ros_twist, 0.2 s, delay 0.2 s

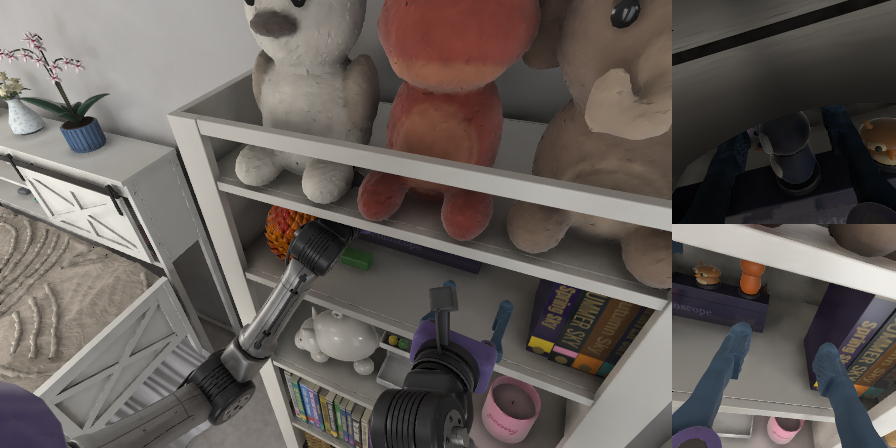R 504 -150 145, 98 -6 -21, -7 -100 0, 58. L 724 79 140, 100 -8 -3, -8 -100 0, 66. Camera 138 -162 568, 67 39 -64, 46 -89 -7

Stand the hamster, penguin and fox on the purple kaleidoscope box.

right_twist: {linear: {x: 0.000, y: 0.000, z: 0.000}, angular: {x: 0.00, y: 0.00, z: 0.00}}
right_gripper: {position: 0.058}
left_twist: {linear: {x: -0.199, y: 0.003, z: -0.005}, angular: {x: 0.03, y: 0.11, z: 0.00}}
left_gripper: {position: 0.066}
